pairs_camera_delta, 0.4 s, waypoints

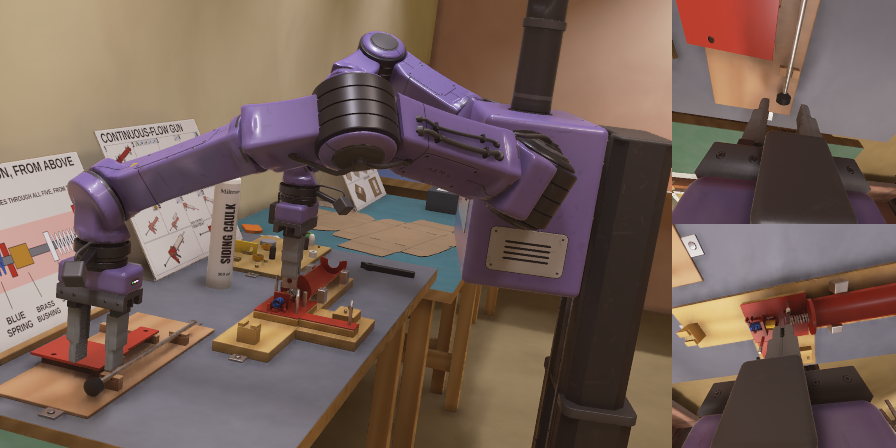R -79 80 1506, -11 97 21, 28 -17 94, 4. L -308 168 1104, -12 97 21, 95 17 -25, 41. Base. Camera 492, 12 -97 -21

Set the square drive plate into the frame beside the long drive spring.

R: position x=-1 y=+6 z=+1 rotation rx=-0.1 ry=+0.0 rz=+0.0 grip=-4 | L: position x=+0 y=+0 z=+0 | base forward=+0 left=+0 turn_left=+0.0
